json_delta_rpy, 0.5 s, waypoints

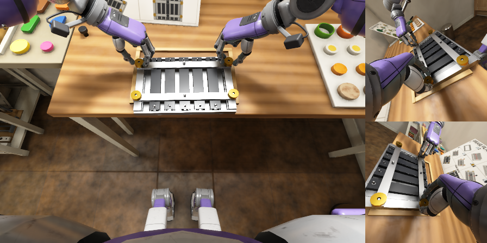R 476 -134 50, 0 0 -100, 41 91 0, 22, tips 15 25 124, 24 62 126, 6 62 126, -10 40 65. L 472 128 50, 0 0 -100, -2 100 0, 22, tips 16 -28 124, 24 -65 126, 6 -65 126, -10 -40 66. Base. Head 0 69. Camera 132 0 434, 36 0 -93, 0 -100 0

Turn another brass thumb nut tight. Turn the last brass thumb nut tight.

{"right": {"position": {"x": -0.7, "y": -0.7, "z": -1.9}, "rotation": {"roll": -0.2, "pitch": 0.1, "yaw": -27.9}, "grip": 0.05, "thumb": {"thumb_x": 3.8, "thumb_y": 25.7, "thumb_z": -7.4}, "index": {"index_x": -2.4, "index_y": -10.6, "index_z": -4.5}, "middle": {"middle_x": -0.6, "middle_y": -11.1, "middle_z": -5.4}, "ring": {"ring_x": 0.0, "ring_y": 0.0, "ring_z": -5.3}}, "left": {"position": {"x": 0.2, "y": -0.4, "z": -0.7}, "rotation": {"roll": -0.1, "pitch": -0.1, "yaw": -27.9}, "grip": 0.04, "thumb": {"thumb_x": 3.0, "thumb_y": -29.0, "thumb_z": -12.0}, "index": {"index_x": -2.3, "index_y": 17.9, "index_z": -5.4}, "middle": {"middle_x": -0.6, "middle_y": 17.2, "middle_z": -7.0}, "ring": {"ring_x": 0.0, "ring_y": 0.0, "ring_z": -5.3}}, "base": {"forward": 0.1, "left": 0.0, "turn_left": 0.0}}
